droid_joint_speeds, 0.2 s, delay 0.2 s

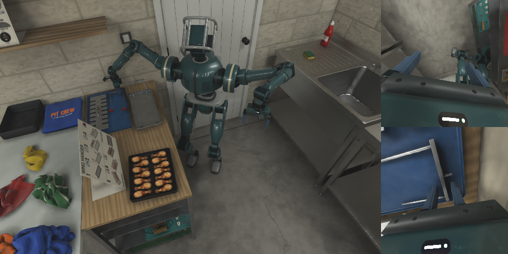R joints 49 118 -106 73 -51 50 -9, 30 -740 845, -4 -3 -100, -80 -60 5, 30. L joints -1 111 15 110 115 -95 24, 351 410 1099, 0 0 -100, 0 -100 0, 110. Torso joints 380. Base. Camera 1244 399 1998, -63 -26 -73, -33 94 -6

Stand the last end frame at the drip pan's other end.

[0.00, 0.00, 0.00, 0.00, 0.00, 0.00, 0.00, 1.00, 0.00, 0.00, 0.00, 0.00, 0.00, 0.00, 0.00, 0.00, 0.000, 0.000, 0.000, 0.00]
